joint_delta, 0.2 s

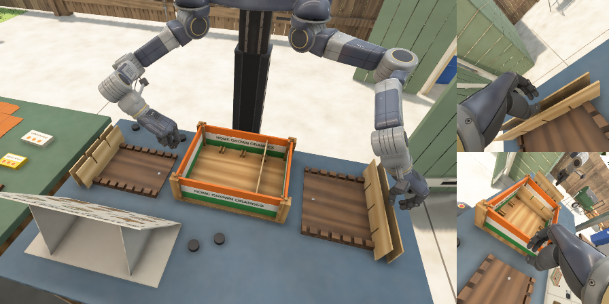R joints 47 66 -67 80 95 -90 -63, 491 -175 154, 1 1 -100, -3 100 1, 12, tips 15 33 125, 24 60 125, 6 61 126, -10 40 66, -21 39 60. L joints 61 85 -98 65 51 -85 99, 520 551 119, 0 0 -100, -1 -100 0, 13, tips 15 -33 124, 23 -60 125, 6 -61 125, -10 -40 66, -21 -39 59. Torso joints 577. Base. Camera 1024 159 749, -67 -16 -73, -24 97 1

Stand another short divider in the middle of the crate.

R534511510449509464433501t500500500i500500500m500500500r500500500l499500500 L500499499500499501500500t500500500i500500500m500500500r500500500l500500499 T501 B500500500
